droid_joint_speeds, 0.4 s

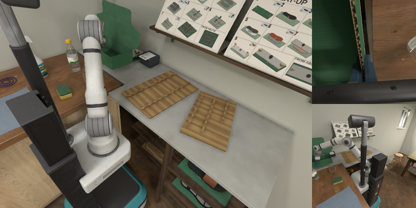R joints -54 29 82 13 55 -42, 404 549 105, 0 33 -95, -100 0 0, 3. Torso joints 408. Base. Camera -182 -516 711, 57 46 -68, 68 -73 8

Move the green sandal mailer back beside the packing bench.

[-0.08, 0.34, -0.39, -0.03, 0.03, 0.10, 1.00, 0.000, 0.000, 0.000, 0.000]
